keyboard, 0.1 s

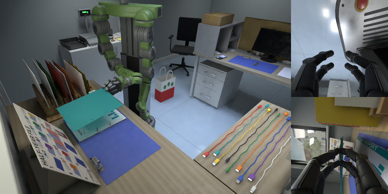R -244 580 966, -73 -3 -68, -11 99 6, 0, tips 18 -5 146, 18 5 145, -18 6 145, -18 -5 145. L 34 1172 1344, 26 94 24, -71 2 70, 29, tips 18 23 146, 18 -22 147, -18 -22 147, -18 22 147. Base. Camera 1576, 1 55 84, 100 -1 0

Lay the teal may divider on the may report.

R> d6 f11 w3 e1 l1
